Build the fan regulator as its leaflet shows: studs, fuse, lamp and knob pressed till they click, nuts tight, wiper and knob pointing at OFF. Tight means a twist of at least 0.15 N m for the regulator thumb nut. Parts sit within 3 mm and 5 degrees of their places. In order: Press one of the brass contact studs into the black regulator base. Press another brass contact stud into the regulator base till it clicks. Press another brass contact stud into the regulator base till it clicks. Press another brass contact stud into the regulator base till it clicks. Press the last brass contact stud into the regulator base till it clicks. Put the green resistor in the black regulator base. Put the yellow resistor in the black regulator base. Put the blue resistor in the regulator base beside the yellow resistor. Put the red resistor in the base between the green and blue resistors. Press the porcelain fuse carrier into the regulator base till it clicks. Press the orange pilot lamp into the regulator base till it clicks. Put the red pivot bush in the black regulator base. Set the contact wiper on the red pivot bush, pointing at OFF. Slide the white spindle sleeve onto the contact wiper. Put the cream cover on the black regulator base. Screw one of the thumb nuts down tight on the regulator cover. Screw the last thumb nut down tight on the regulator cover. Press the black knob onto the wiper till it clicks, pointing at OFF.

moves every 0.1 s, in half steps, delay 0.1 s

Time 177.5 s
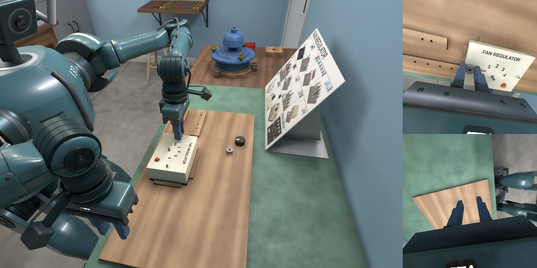C540 R458603303500600500402500522030e402549252 L481618388500600500475500403020e480566464

hold
hold
L501500502500502500510
hold
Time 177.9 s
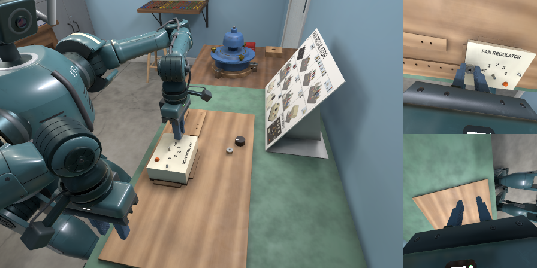C540 R458603303500600500402500522030e402549252 L481618388500600500473500404020e480566464

hold
hold
L498490501
L498476501
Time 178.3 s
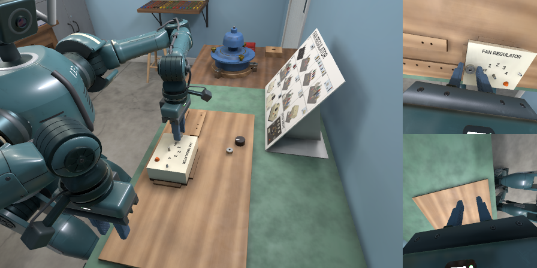C540 R458603303500600500402500522030e402549252 L481618389500600500472500404030e480566464

L504462499500490500505
L512456498500476500500
L520466498500454500500
L524484496500432500500
